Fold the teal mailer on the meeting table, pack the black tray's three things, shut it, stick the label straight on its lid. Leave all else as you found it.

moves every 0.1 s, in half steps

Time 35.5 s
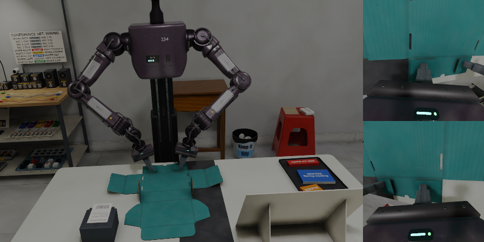C522 R452705594534594503406534492000e367602617 L489706597466594497406466492000e571603631

R478454500499500508500 L522452504501500492500
R460448497499500516500 L540446503501500484500
R450452502498500522500 L550452506502502478500
R450450524499500516500 L548448500499508484500
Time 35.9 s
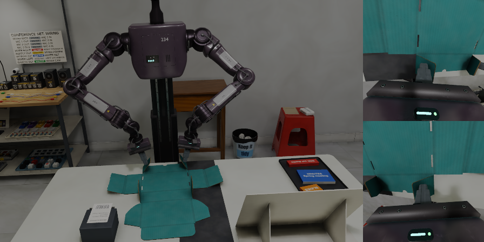C522 R444695594523597502403523492000e363597616 L497695598477597498403477493000e575598630

R460450549 L539442489499518492540
R497464574e475484516 L529448464496538494540
R536482585 L519462437494556494540
R571498565 L510476419495564492540
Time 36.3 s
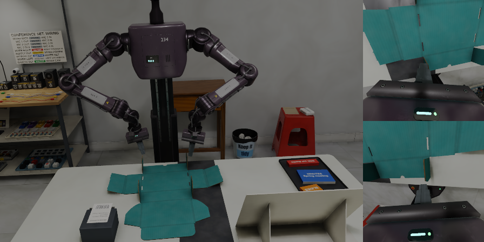C522 R443687609521598502402521492000e358595620 L504685590482598500404483520000e577592625

R593510539 L502484412495564492540e455484425
R603518522 L500492412495564492540
R605520516 L502498412495564492540
R607520514e600548481 L502504416495564492540
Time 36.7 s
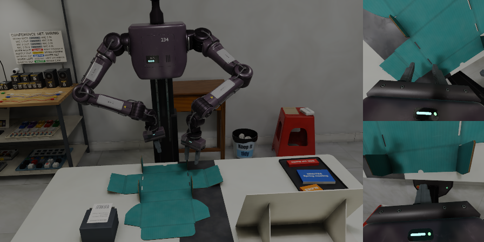C522 R465691614521598502402521492000e375608616 L504683570489599504425489565054e567589609

R605520514e601540483 L502506416492564493532
R603524512e601534489 L502510416492564493500
R599528511e596526497 L504512418493564491500
R584522508e580516500 L503508430493564491500
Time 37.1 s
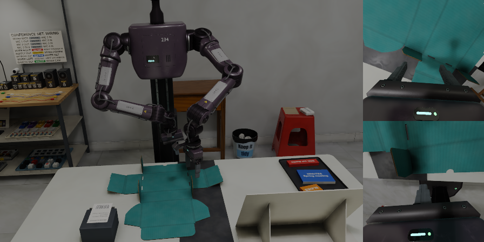C522 R489697617520598502402520492000e398616614 L505686551496600503464496593086e553585598

R560516508e560510500 L502504450492560493500
R530508506 L498500476494536496500
L498498494
hold
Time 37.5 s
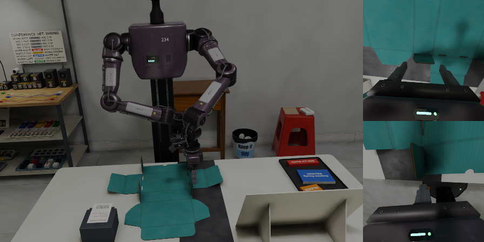C522 R497699618520598502402520492000e406617614 L505686543500600500492500600086e547582594

hold
L498498502500500500500
hold
R498514496 L498520504
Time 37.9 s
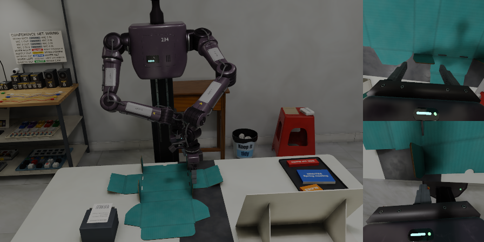C522 R497699618520598502402521492000e406617614 L505686543500600500492500600086e547582594

R495538488 L496560506
R495544486 L493572508
R497530488 L495548510
R498512494 L497522510
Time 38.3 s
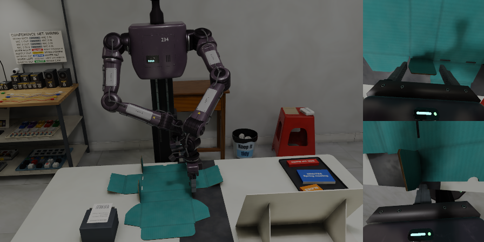C522 R496707614520598502402520492000e407617614 L504699544500600500492500600086e540588595

L501506512
R500500502 L501492514
L501480520
L498472526
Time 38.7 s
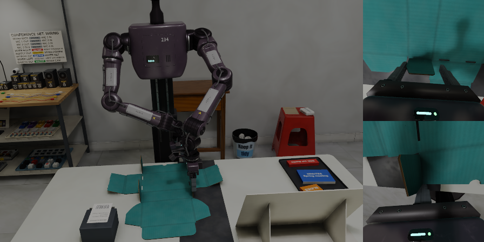C522 R497707615520598502402521492000e407617614 L505698547500600499492501600086e544588596

L498470532
L497470540
L494470550
L498474556504510500484
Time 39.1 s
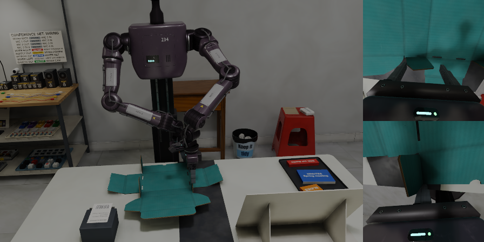C522 R497707615520598503403521492000e407617614 L504691553500600498492502600087e553586598

L506482557508526501500e526484504
L510490557510538501469
L510498557512542501500
L508508559514542501500
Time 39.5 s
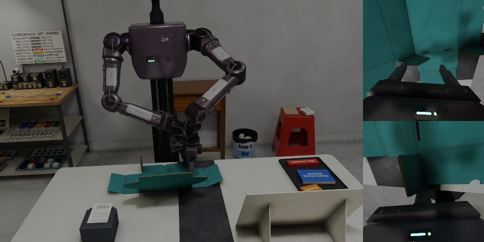C522 R497707615520598503402521492000e407617614 L506686563499600501516500599086e560582600

L508518561516540501500
L508526557516534501500
L509526545512526499500
R498490494 L506520527508516499500
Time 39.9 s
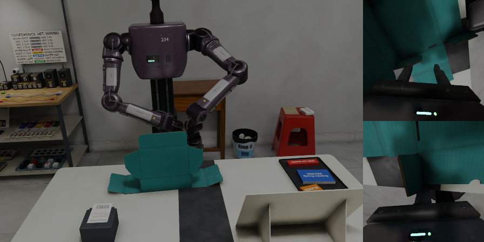C522 R497707615520598503402521492000e407617614 L507690573499600508540493591056e562582602

R498474500 L503518512
R500460500e495494492 L504516506
R506452496
R507460492
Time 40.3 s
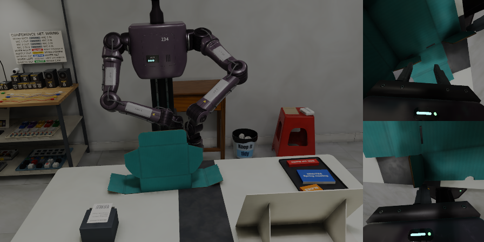C522 R497700614521598502403521492000e406616613 L507690573498600508543493590055e561583602

hold
R500496500
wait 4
R500500502
hold
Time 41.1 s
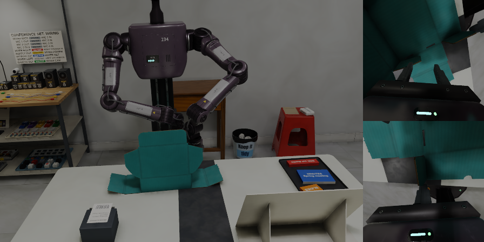C522 R498697614521598502402521492000e407616613 L507690573498600508543493590055e562583602

R500500502
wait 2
R498498502500498500500
R498496500
R499486488496498500500
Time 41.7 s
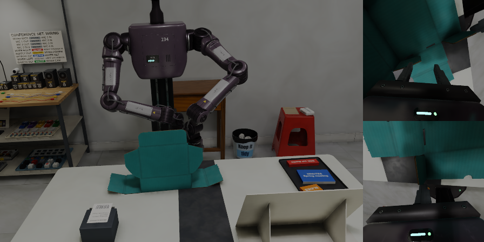C522 R498697614520598502403521491000e407616613 L507690573498600508543493590055e562583602

R500474476492500499500
R503468466480504499500
R503470454468508498500
R504476444462510495500
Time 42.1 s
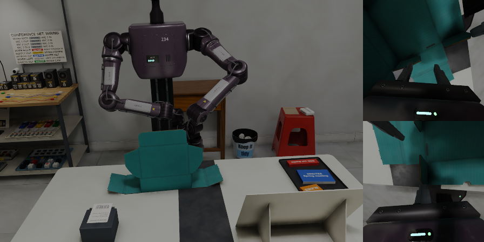C522 R498691608522597488403521490000e405615611 L507690573498600508543493590056e562583602

R503484436460510495500e495468454
R501494436462510497500e510462447
R500502444468508498500
R498504476486504499500
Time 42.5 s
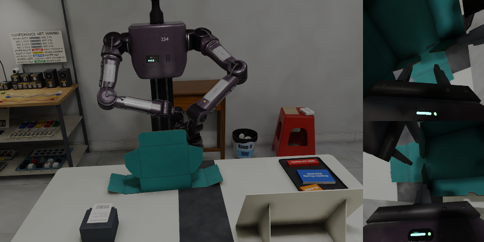C522 R500688597523589462403521491000e405608601 L507690573498600508543493590055e561583602

R495502514508498503500
R491510564536492505500
R487520597556488506500e490554579
R477538589550490506500
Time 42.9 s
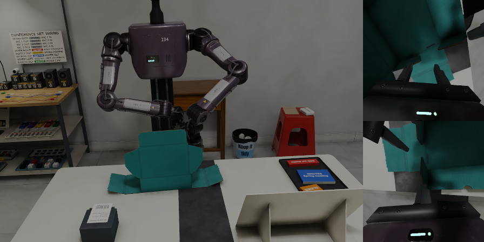C522 R498690608522596484403521490000e403615611 L507690573498600508543493590055e562583602

R475552560534494504500
R486562529520496501500
R500560506
R505532490502500500500
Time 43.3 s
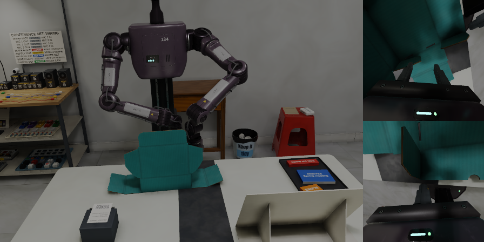C522 R495702616521598501403521490000e404618616 L507690573498600508543493590055e562583602

R503500480
R502478474496500496500
R500468472488502493500e479488482
R501466464477506492500e474484478
